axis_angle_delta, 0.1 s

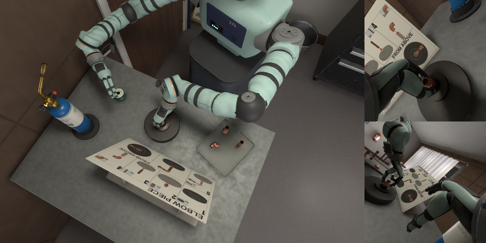R 576 -173 165, 22 53 -82, 33 75 57, 81, tips 13 -10 103, 18 89 104, 3 90 105. L 525 30 66, -1 -1 -100, -99 -17 1, 17, tips 13 -19 104, 13 -60 105, 5 -36 62. Base. Camera 689 314 979, -23 -22 -95, -68 74 -1

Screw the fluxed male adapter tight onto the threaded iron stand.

right position: 0.0 -0.1 0.0; thumb: 0.0 0.0 0.0; index: 0.0 0.0 0.0; middle: 0.0 0.0 0.0
left position: 0.0 -0.1 0.0; rotation: 0.04 0.00 1.00 29.5; gripper: 1.7; thumb: 0.0 0.0 0.0; index: 0.0 0.0 0.0; middle: 0.0 0.0 -0.1
base: 0.0 0.0 0.0
